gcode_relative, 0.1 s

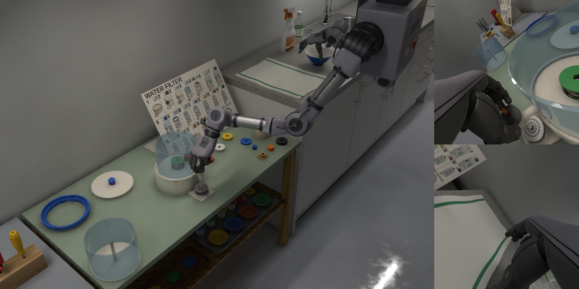R 443 -351 315, 19 -25 -95, 98 7 18, 96, tips 15 -12 123, 26 105 124, 5 106 125, -16 106 122, -40 102 103. L 503 553 145, 0 0 -100, -11 -99 0, 39, tips 17 -21 124, 23 -76 126, 5 -74 125, -12 -43 56, -28 -40 52. Base. Camera -387 1679 1245, 48 -67 -57, -82 -56 -3

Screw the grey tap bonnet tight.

T2 G91 G1 X0.1 Y-0.2 Z13.2 A0.0 B0.0 C0.0 S43.1
T2 M100 (index) 0.2 1.7 -1.0
T2 M100 (middle) 0.0 2.7 0.9
T2 M100 (ring) 0.1 -0.5 1.8
T2 M100 (little) 0.1 -0.7 1.8
